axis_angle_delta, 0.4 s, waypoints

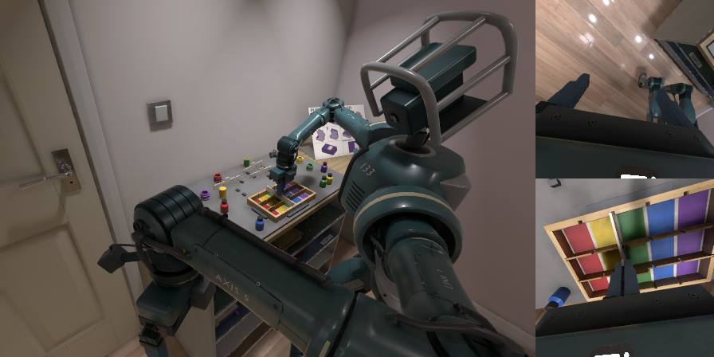R 371 -225 69, 3 -2 -100, -48 -88 0, 2. L 375 450 246, 0 0 -100, 0 -100 0, 110. Base. Camera 221 643 650, 20 -84 -51, -96 -28 8

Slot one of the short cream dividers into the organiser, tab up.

right position: 0.1 -0.1 -1.1; rotation: 0.48 0.88 -0.04 1.7; gripper: 0.0
left position: 0.0 0.0 0.0
base: 0.0 0.0 0.0
